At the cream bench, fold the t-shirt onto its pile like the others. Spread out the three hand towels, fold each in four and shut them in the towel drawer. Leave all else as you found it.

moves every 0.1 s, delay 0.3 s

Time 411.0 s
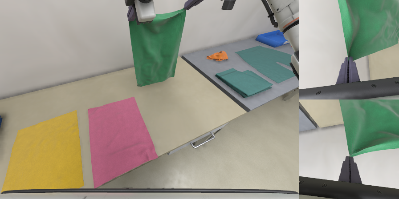C550 R538529415465553577407474475001e584530301 L477533387465553577522585452002e438494293 E500550

hold
hold
hold
hold
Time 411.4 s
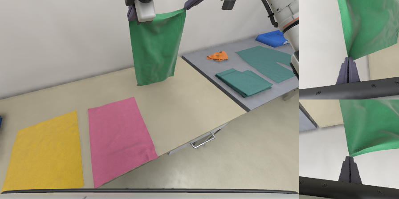C550 R538529415465553577407474475001e584530301 L477533387465553577522585452002e438494293 E500550

hold
hold
hold
hold
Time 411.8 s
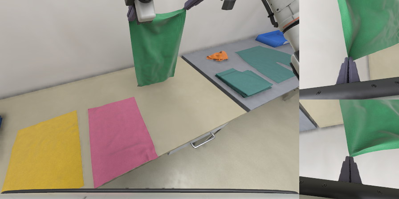C550 R538529415465553577407474475001e584530301 L477533387465553577522585452002e438494293 E500550

hold
hold
hold
hold
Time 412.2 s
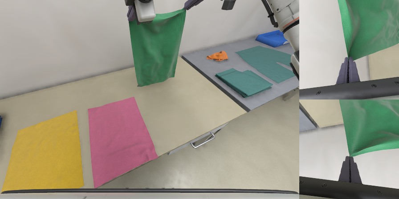C550 R538529415465553577407474475001e584530301 L477533387465553577522585452002e438494293 E500550

hold
hold
hold
hold
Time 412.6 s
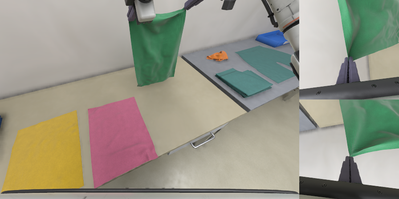C550 R538529415465553577407474475001e584530301 L477533387465553577522585452002e438494293 E500550

hold
R502513503501499499500 L499513502e501502501
R503526506501498497500 L499526503e501507505
R504530506501498497500 L500529503e500509506
R504525502501498497500 L499524501
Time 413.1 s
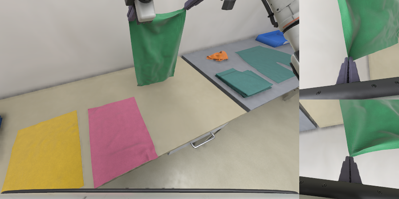C550 R538531415464553577407474475001e585532301 L477535387465553577522585452002e439494293 E500550

R505519495500498496500 L502519495498500499500
R506515488498498495500 L505515489496500498500
R510513478496498495500 L510512479495500498500
R513513470495498495500 L513511471494500498500
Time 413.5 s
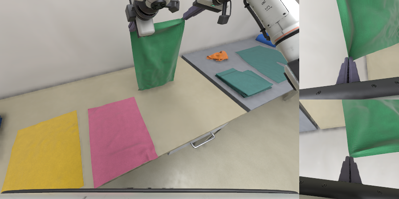C550 R540542416465554577406479472001e588537300 L477546387465553577522585451002e438498295 E500550

R515514469495498495500 L514512469494500497500
R514516470494497495500 L513515471493499497500e502497498
R512520472493497494500 L512518473492499497500e503498499
R512521473493498494500 L512520473492500497500
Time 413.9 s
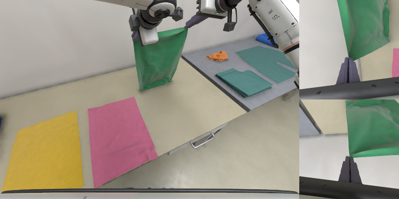C550 R544548406467560573406485470001e597540295 L482551377467560573525580445002e438497295 E500550

R512523472493498495500e515508488 L512523473493500497500
R513525472493498495500e514510488 L511524474493500497500
R513526474493498495500 L512524475492500497500
R512526475493498495500 L512525475492500497500
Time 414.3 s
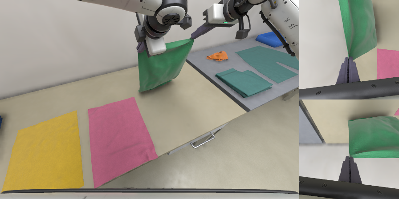C550 R550557393470569566406490468001e605543290 L487560365470569565529572437002e439498295 E500550

R511528475493498495500 L511527476492500496500
R511530475493498495500 L511528476492500496500
R511531475492498496500 L510529477492500497500e503509505
R511531475492498496500 L510530476492500497500e504510505
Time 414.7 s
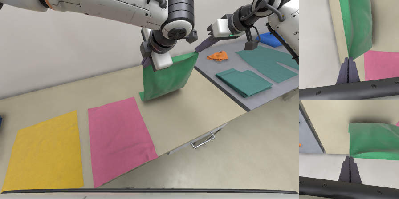C550 R556568382474578557406494466001e611546284 L493570354474578557532563429002e439501297 E500550

R511532476493498495500 L510529477493500496500e503512505
R511532476493498495500 L511530477492500496500e503514505
R511531476493498496500 L511530477492500496500
R511531476493497496500 L511530476493500497500
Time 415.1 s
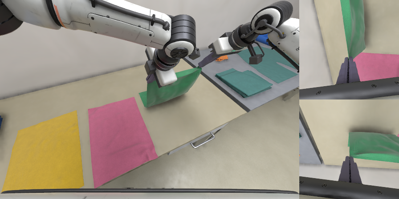C550 R561584369479586547407497464001e616549278 L498585342479586547536551422002e441506300 E500550

R511532475493497496500 L511531476493500497500
R512533475492498496500 L510531477492500497500
R511532477493498495500 L510530478492500496500
R510530478493498495500 L510530478493500496500e504516504
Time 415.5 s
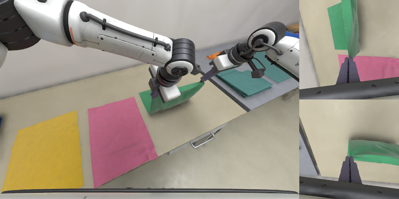C550 R566596360482591538408498461001e620552273 L502597333482591538538542418002e443513302 E500550

R510529478494498496500 L509528479494500497500e506515503
R510529479495498497500 L509527480495501498500e507515502
R509528479496498498500 L509527481496500498500
R509526480497498498500 L509525481497500498500
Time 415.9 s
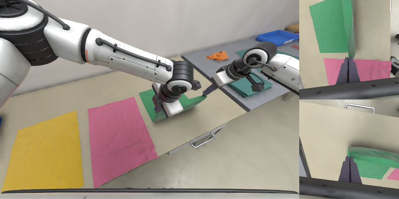C550 R571610349488595527409500458001e622554268 L507611323487595528540531414002e445521304 E500550

R509525482498497498500 L508524482497500498500
R509525483498497498500 L507524483497500499500
R507523484498497498500 L507522485497500499500
R507521484498497498500 L507520485497500499500
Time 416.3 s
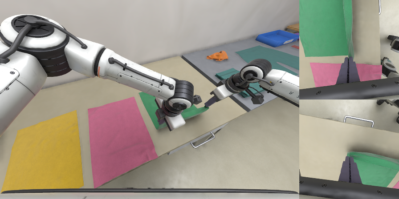C550 R575622340490597522411501455001e625555263 L511622314490597522540524412002e449528304 E500550

R507520485498497498500 L506518486498500499500
R506518487498497499500 L505517488498500499500
R505517488498497499500e503495496 L505516489498500499500
R505514490498497498500e503487501 L505514490498500499500
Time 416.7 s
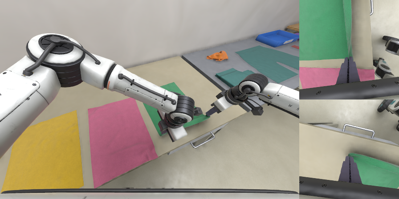C550 R578632333492598519413502451001e626556259 L514632307491598518541520411002e453535304 E500550

R503507495499498499500e502489502 L503508494
R501502498
hold
hold
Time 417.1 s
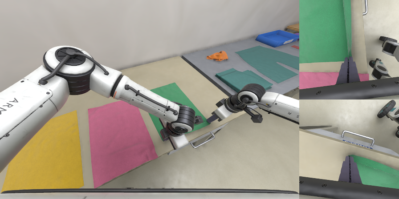C550 R580639328493598516416502447001e627553258 L516639303492598516541517411002e455539304 E500550

hold
hold
R502498497501500500500 L501498497502500500500
R504496493502501501500 L502496494503500501500
R505496491502502501500 L503497492503500501500
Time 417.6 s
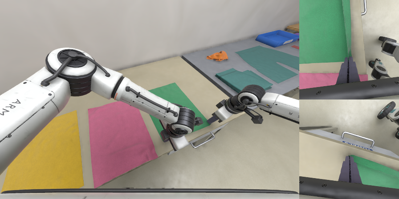C550 R580639328493599516416502447001e627553258 L516639303492599516541517410002e455539304 E500550

R505497492502503501500 L504498492503500501500
R504499492502502502500 L503500492503500502500
R504501492502502502500 L503502492503500502500
R505504491501502501500 L503504493503500501500e508510497
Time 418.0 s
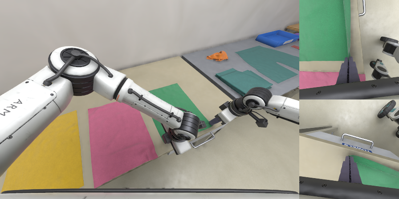C550 R582638324492598519414503449001e630551253 L517637300491598520541522411002e458538303 E500550

R503505492501502501500 L503505493502500501500e504513498
R502503496
L500501499501500500500
L500500500
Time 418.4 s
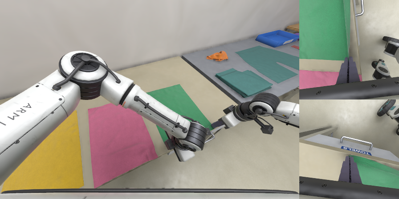C550 R584639320490597521412502452001e632549248 L519639296489596524540527413002e462542302 E500550

R500501500
R500501500500500500510 L500500500499500500510
R500501500500500500506 L500502500497500499506
R500502499500500500513 L500504499494500497516
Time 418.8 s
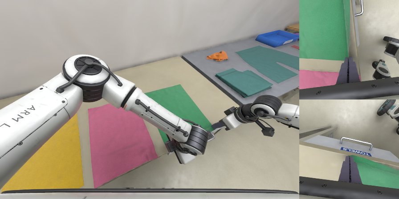C550 R584640320490597521412501452001e632549248 L519639296489596525540528413002e462542301 E500550

R501502498 L501503497494500497500
R501500498501500500518 L502501495496500499521
R502499496 L503500494497500499500
R503499494500500500507 L504499493497500499532
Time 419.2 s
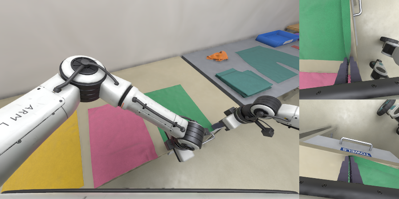C550 R584640320490597522412502452022e632549248 L519640295492598518541520411006e459543302 E500550

R505495489 L504494490496500498500
R507491484499502500500 L506489487494500497500
R504488489498507500503 L503486492495501498500
R500486498497513500505 L500485499497502498500
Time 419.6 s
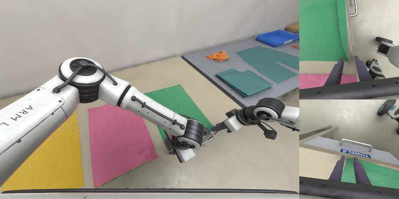C550 R586639317490597522412502452030e633547244 L521639292494599513541515410038e458544302 E500550

R498483503496516499500 L497483504497502499500
R497481504496517499500 L496482505497502499500
R496482504496517500500 L496484506497502499500
R496485504496516500503 L497486506498502499500
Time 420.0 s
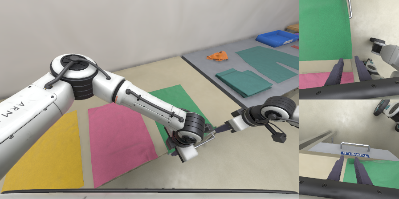C550 R587633315494598519405501468035e633545243 L521632291497600507540508409038e454541304 E500550

R497489505496516500500 L498490505498501499500
R497493504497517500500 L498494503498501500500
R497496503498517501500 L499496503499501500500
R498497503498517501500 L499496503
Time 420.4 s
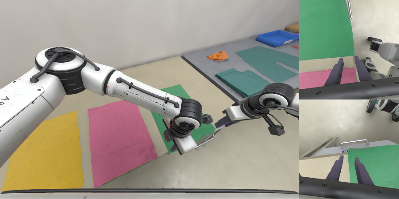C550 R585626317499599514400500497038e632546248 L519626293499600503537503407038e449539305 E500550

R498497503498517501500 L499497503
R497497503498517501500 L499498502
R497498502498517501500 L499498502499501500500
R498498502499517501500 L499497502
